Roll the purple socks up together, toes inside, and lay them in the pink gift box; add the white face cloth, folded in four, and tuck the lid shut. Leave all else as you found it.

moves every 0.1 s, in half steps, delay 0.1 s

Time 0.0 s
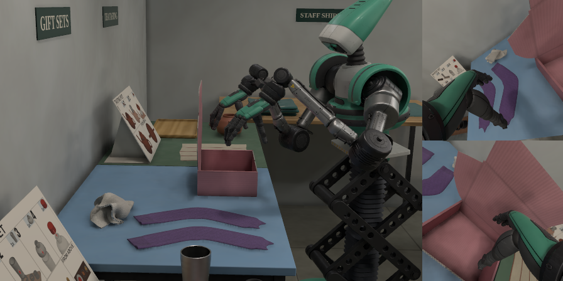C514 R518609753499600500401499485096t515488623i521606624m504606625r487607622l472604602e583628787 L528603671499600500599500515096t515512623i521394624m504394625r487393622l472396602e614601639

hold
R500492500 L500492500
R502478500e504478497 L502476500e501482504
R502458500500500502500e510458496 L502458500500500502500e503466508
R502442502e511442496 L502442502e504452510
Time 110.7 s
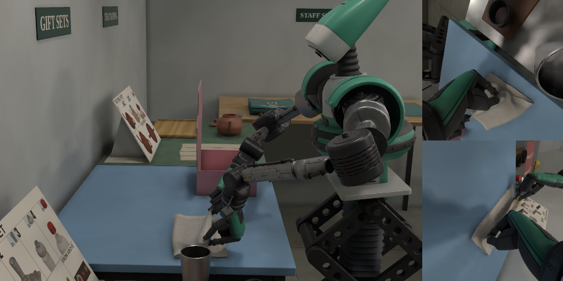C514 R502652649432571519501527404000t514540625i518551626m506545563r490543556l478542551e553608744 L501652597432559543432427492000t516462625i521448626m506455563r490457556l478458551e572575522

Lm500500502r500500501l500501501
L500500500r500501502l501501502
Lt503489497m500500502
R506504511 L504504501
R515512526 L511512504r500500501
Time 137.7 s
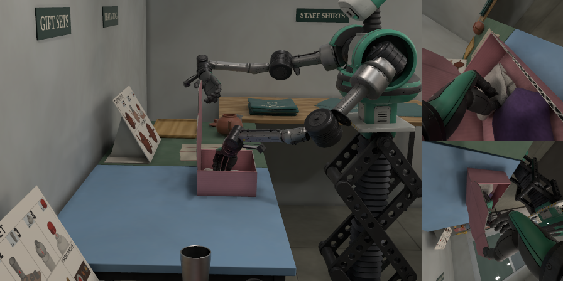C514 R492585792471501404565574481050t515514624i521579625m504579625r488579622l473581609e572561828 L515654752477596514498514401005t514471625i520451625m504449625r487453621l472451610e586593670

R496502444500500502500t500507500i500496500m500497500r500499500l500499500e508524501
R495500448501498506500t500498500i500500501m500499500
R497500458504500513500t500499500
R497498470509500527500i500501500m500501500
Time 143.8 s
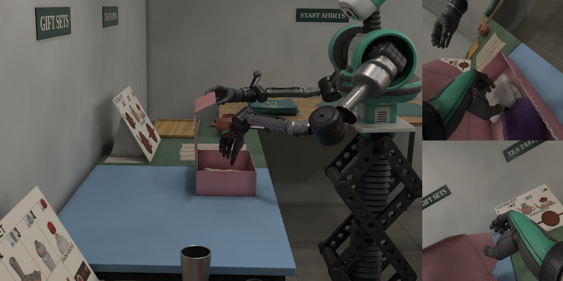C514 R503593810443532425419468549044t515517625i521575626m504576625r487577622l473578609e631589858 L522636749481598512505513401040t515480624i521424625m504426625r488425622l472423609e588589660

R464482528527502471500t501514497i499491498m500495499 L525420433497462472500
R469484520524498472500t500503500i500498500m500499500 L523428421496456476500
R474486513522494474500t500497501i500503501m500501500 L520440407495452483500e536456425
R478488502518490477500 L516446402494450489500
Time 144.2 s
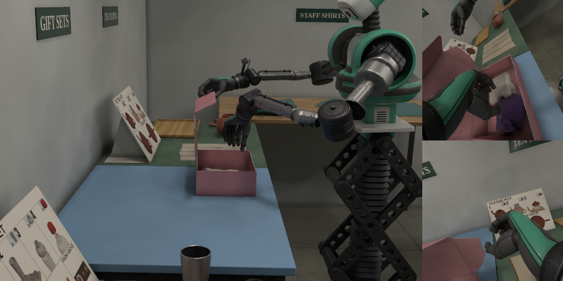C514 R496590815451556433413476544031t515525624i521570625m504572625r487575622l473577609e622573866 L527620735496600507533508406040t515481624i521425625m504426625r488425622l472423609e591582648

R481488495517486479500i500503500 L509452399495448493500
R482490489515484479500 L501456400501448492500
R483494487515482481500 L489458402506448489500
R487498486513480483500 L480460406514450485500
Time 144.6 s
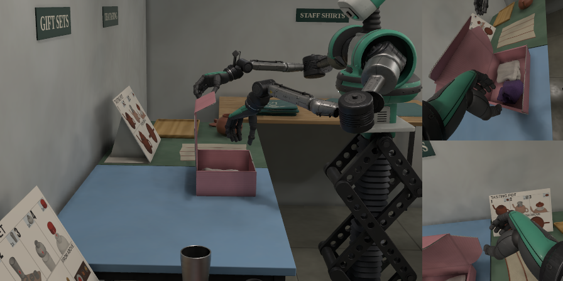C514 R493589814466569436407485533039t515520625i521574626m504574625r487575622l473577609e613566866 L529611714500600505564504423040t515481624i521425625m504426625r488425622l472423609e601573634

R489500486513478483500 L469460412522452484500
R491502483512476486500 L459460416528452485500
R493502483510476486500e460496481 L450462421532454484500
R495506483510476488500e462494482 L445466428532454484500
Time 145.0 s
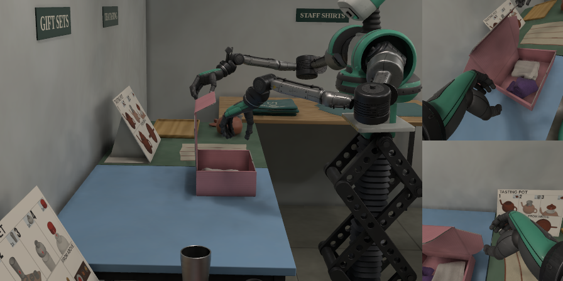C514 R492589811484578439402493517040t515520625i521574626m504574625r487575622l473577609e605567862 L523603697506597522586506450040t515481624i521425625m504426625r488425622l472423609e609566626

R496504487508480488500 L433468443530458487500
R496504489507486491500 L424470460529462489500
R497500494503492495500 L409474481525466490500
R500500498502494498500 L400478497523468490500
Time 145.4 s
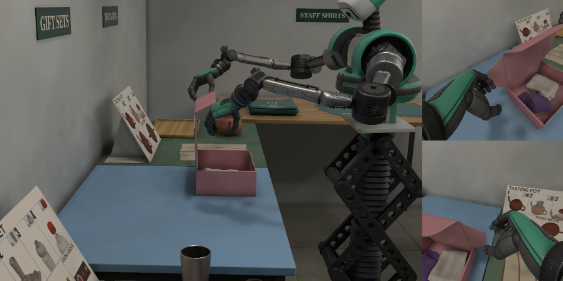C514 R491590808497582442400500505040t515520625i521574626m504574625r487575622l473577609e599566859 L509596688506590544597505477040t515481624i521425625m504426625r488425622l472423609e609565627

L394482508521470490500e424518554
R500500500 L401484513517474493500e428508555
L437490511510484496500
L475496506
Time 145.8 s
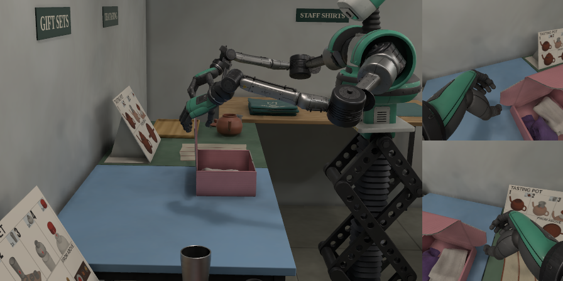C514 R491590808499582443400500503040t515520625i521574626m504574625r487575622l473577609e598566858 L489592689502582557600500496040t515481624i521425625m504426625r488425622l472423609e594569636

hold
hold
R498500498t500502500i500499500m500499500 L502502502i500499500r500501500
R483514487500496500500r500496500l500496500 L501514506500496500500t500496500i500504500m500504500r500504500l500504500
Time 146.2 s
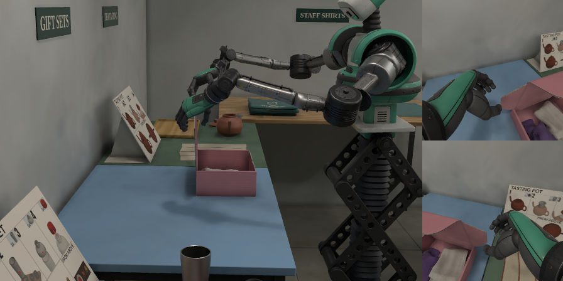C514 R492590808499582442400500503040t515520625i521574626m504574625r487575622l473577609e598566858 L488592689501582557600500498040t515481624i521425625m504426625r488425622l472423609e592569639

R469530473500494500500t500507499i500496500m500498500r500494500l500494500 L498530513500494500500m500505500r500505500
R469542463500494500500t500503500i500497500m500498500r500498500l500499500 L497542521500494500500t500496500m500505500r500505500l500504500
R477546461500496502500t500504500i500494500m500495500r500496500l500496500 L499548529500496500500t500497500i500504500m500504500r500504500l500505500
R489550461t500502500m500495500 L502552534t500497500
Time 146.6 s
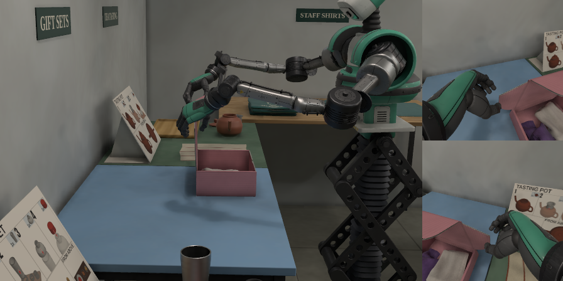C514 R486596803501582442400500499032t515525624i521571626m504572625r487571622l473573609e593568853 L487598692500582557600500501032t515477624i521429625m504431625r488431622l472427609e593571639

R498552466t500504500i500494500m500495500r500495500l500495500 L502548534t500497500i500503500m500504500r500504500l500505500
R502534477500500500500t500504500i500494500m500495500r500495500l500495500 L502532524t500497500i500503500m500505500r500506500l500505500
Rt500504500i500494500m500495500r500495500l500495500 Lt499497500i500503500m500505500l501506500
R502500498t500504500i500494500m500495500r500495500l500495500 L500502502t499497500i500504500m500505500r500506500l501506500
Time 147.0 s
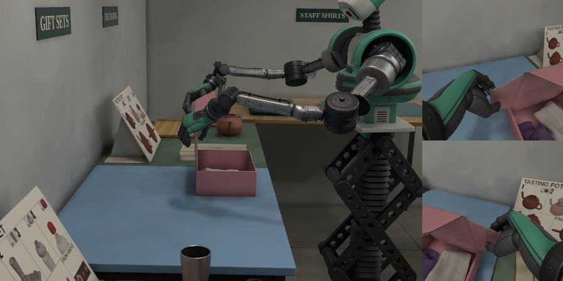C514 R486605797501582442400500498021t515529624i521564626m504565625r487565622l472567609e591572850 L487607698499582557600500502024t516474624i521433625m504436625r488436622l472434609e592575642

Rt500504500i500494500m500495500r500495500l500495500 L500500500t500497500m500505500r500506500l500506500
Rt500504500i500494500m500495500r500495500l500495500 Lt500496500i500504500m500505500r500506500l500506500
Rt500504500i500494500m500495500r500495500l500494500 Lt500496500i500504500m500505500r500506500l500506500
Rt500505500i500494500m500495500r500495500l500494500 Lt500496500m500505500r500506500l500506500
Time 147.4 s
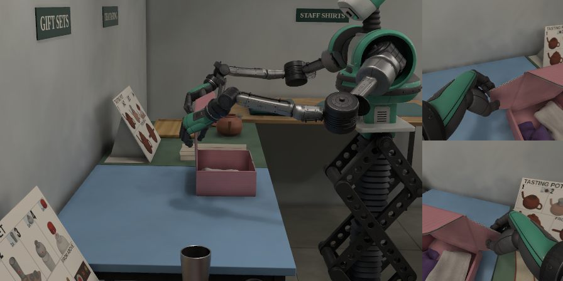C514 R486605797501582442400500498009t515533624i521556626m504559625r487559622l472561609e591572850 L487607698499582557600500502015t515470624i521438625m504442625r488443622l472442610e592575642

Rt500505500i500495500m500495500r500495500l500494500 Lt500496500i500504500m500505500r500505500
Rt500505500m500495500r500495500l500495500 Lt500496500i500504500m500505500
Rt500502499i500496498m500499499r500494500l500495500 Lt500496500i500504500
Rt501509496i499492497m500499498r500494500l500495500 Lt500496500i500504500
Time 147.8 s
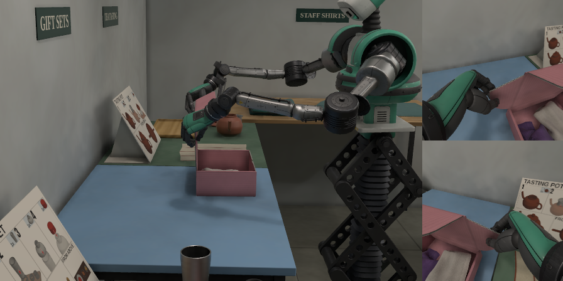C514 R486605797501582442400500498001t515537625i521552626m504553626r487553622l472554610e591572850 L487607698499582557600500502005t515465624i521443625m504448626r487449622l472446610e592575642

Rt501517493i499489496m500498498r500497499 Lt500501500i500504500
Rt502521492i499489496m500496499r501497498 Lt500501500i500504500
Ri499489495m500497499r501496498 Lt500498499i500502500r500501500l500502500
Ri499488495r501496498 Lt501490498i500502499m500503499r500503500l500504500
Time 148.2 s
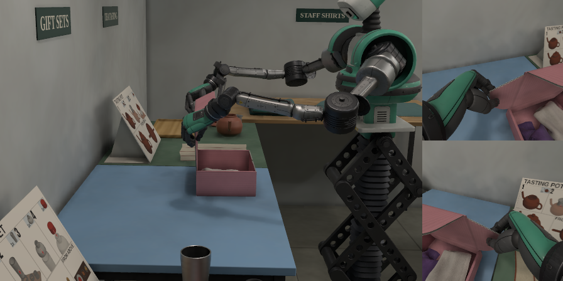C514 R486605797501582442400500498000t515538624i521551626m504552624r487551622l472549610e591572850 L487607698499582557600500502002t515465624i521447625m504448626r488449622l472447610e592575642

Rr501497498 Lt501483494i499505497m501505497
Lt502480492i499508496m501507496
R502498500500504500500 L504500499500496500500t502482493
R516500499498522500500 L519500503502478502500m500509496r500501500
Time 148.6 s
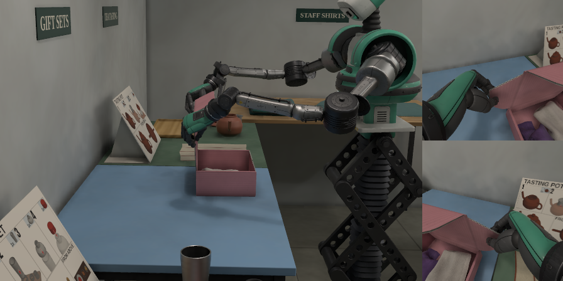C514 R486605797501582442400500499000t516538624i521551626m504552624r488551622l472549609e591572850 L487607698499582557600500502000t515461623i520448624m504448626r488452622l472450610e592575642

R534500496494540501500 L536500506507458503500
R547500492490552502500 L546500510511448504500
R548500486488554502500 L547500516513446504500
R543500478489554504500 L543502523513446504500
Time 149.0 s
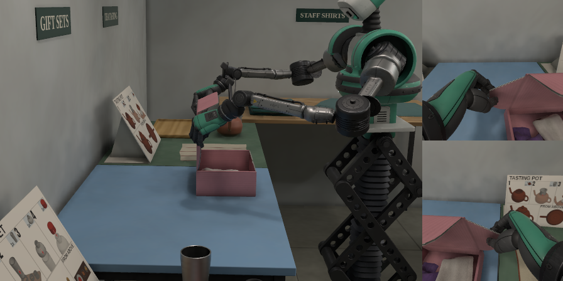C514 R492605796484579441403499526000t515538624i521551626m504552624r488552622l472549609e599572856 L493607698481579558596501529000t514461623i520448624m503448626r487453622l472451610e599576637

R538502471489554506500 L538502530511446504500e522536510
R533502466489554506500 L534502535511446506500
R530502462489554508500t503518493i499486494m501496498r500498499 L531504537512446508500
R528504461490554510500 L527504540512446510500i500510496m502509495r500498501
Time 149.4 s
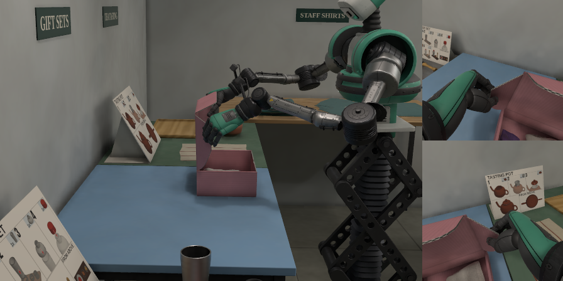C514 R498605793460574446420499559000t515539624i521553626m504552624r488550621l472549609e605577857 L500606702457574552578502562000t515460623i520447625m503448626r488455621l472451610e605582638

R525504459490554512500e487556447 L523504541512446512500
R521504456490554512500e479556437 L520504543511446514500
R521502456490552514500e475556425 L520506545509448517500t500483493m500506497
R523506455491550518500e480554422 L522508545509452519500e486546582
